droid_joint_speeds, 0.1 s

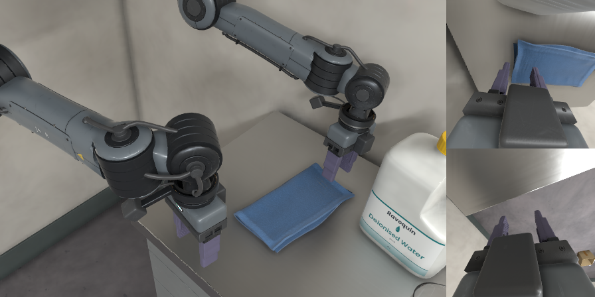R joints -3 -4 -10 97 -45 -97 -26, 378 -104 952, 0 0 -100, 99 -17 0, 58. L joints 1 -5 12 83 4 -85 -24, 423 272 877, -2 -9 -100, -16 -98 10, 45. Torso joints 654. Base. Camera 671 -366 1521, -50 54 -68, 73 69 2

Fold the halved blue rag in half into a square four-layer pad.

[0.02, 0.00, -0.01, -0.02, 0.01, 0.00, 0.01, 0.38, 0.02, 0.01, 0.00, -0.01, 0.00, -0.01, 0.00, 0.60, 0.000, 0.000, 0.000, 0.00]
